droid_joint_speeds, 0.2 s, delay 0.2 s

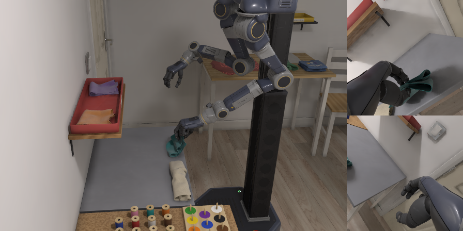R joints 45 -21 -4 114 44 -75 -72, 345 -243 203, 19 8 -98, 89 41 20, 39, tips 15 20 124, 24 74 125, 6 74 125, -10 41 66, -22 39 59. L joints 20 -35 -20 87 2 3 -15, 336 113 72, 35 -2 -94, -93 5 -35, 2, tips 16 -41 122, 23 -58 124, 6 -58 124, -10 -43 56, -22 -42 51. Torso joints 760. Base. Camera 515 1616 942, -8 -89 -44, -100 9 0

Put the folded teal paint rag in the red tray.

[0.00, 0.00, 0.00, 0.00, 0.00, 0.00, 0.00, 0.59, 0.000, 0.000, 0.000, 0.000, 0.000, 0.000, 0.000, 0.000, 0.000, 0.000, 0.000, 0.000, 0.000, 0.000, 0.000, 0.21, 0.04, -0.20, 0.51, -0.14, -0.84, -0.01, 1.00, 0.000, 0.000, 0.000, 0.000, 0.000, 0.000, 0.000, 0.000, 0.000, 0.000, 0.000, 0.000, 0.000, 0.000, 0.000, 0.000, 0.000, 0.000, 0.00]
